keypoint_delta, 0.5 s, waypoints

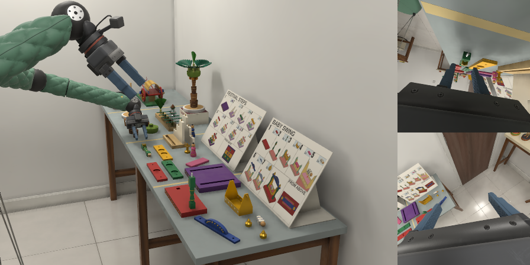R -152 274 1102, 68 73 -3, -6 1 -100, 110. L -289 814 2236, 28 57 -77, 94 0 34, 38. Base. Camera 867, 0 33 94, 100 0 0

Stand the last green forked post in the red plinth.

R500500500 L510536478 B500500500
